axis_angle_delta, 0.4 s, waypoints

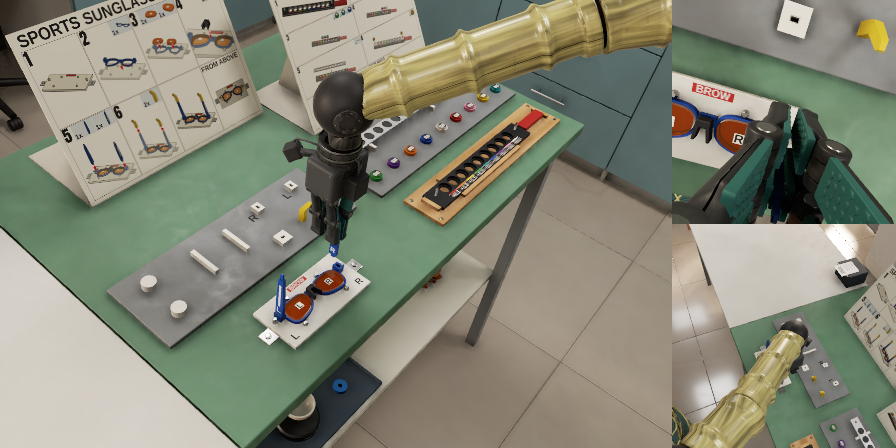R 731 -368 80, 0 0 -100, -22 -98 0, 5. Camera 446 314 802, 27 -67 -70, -88 -46 10

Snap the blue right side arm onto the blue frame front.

position: -1.2 0.3 -0.4; rotation: 0.78 0.09 -0.62 0.8; gripper: 0.0
